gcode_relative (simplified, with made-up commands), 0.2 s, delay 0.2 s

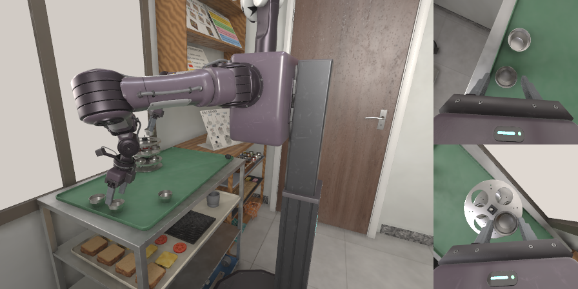R 719 -130 215, 21 27 -94, 79 -61 0, 55. L 483 301 68, 32 11 -94, 32 -95 0, 68. Base. Camera -169 769 464, 45 -85 -27, -88 -47 1

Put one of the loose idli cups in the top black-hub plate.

T1 G91 G1 X0.0 Y0.0 Z0.0 A0.0 B0.0 C0.0 S48.5
T2 G91 G1 X0.1 Y0.3 Z-0.4
